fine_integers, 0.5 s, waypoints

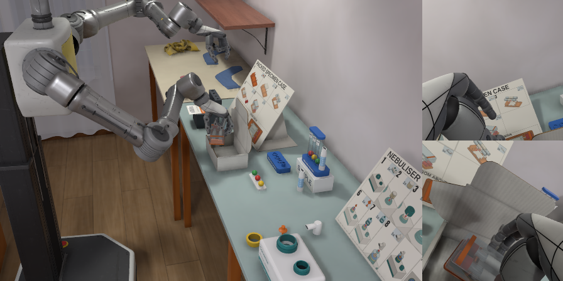R 654 13 132, -1 2 -100, 98 -18 -2, 50, tips 13 17 134, 25 84 135, 5 84 135, -11 47 60. L 687 155 390, 22 -24 -95, -95 -26 -16, 15, tips 15 -29 134, 16 -73 135, 7 -47 80, -11 -43 71. Base. Camera 410 -1562 965, 12 87 -48, 99 -14 0
65415,1256,13184,-23954,-19922,-77,5038,1312,1722,13388,2510,8386,13493,539,8376,13522,-1079,4702,6020,68740,15465,38954,24003,-18779,5039,1473,1494,-2870,13438,1618,-7274,13549,670,-4651,8001,-1071,-4338,7107,0,0,0

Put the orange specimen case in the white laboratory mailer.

68626,1621,8665,-23948,-19926,-109,3582,2212,5824,12187,2365,6392,13102,515,6191,12820,-1077,4709,6022,68755,15459,38944,24002,-18779,5026,1462,1460,-2920,13443,1599,-7222,13543,660,-4670,8032,-1074,-4302,7109,-5,9,0
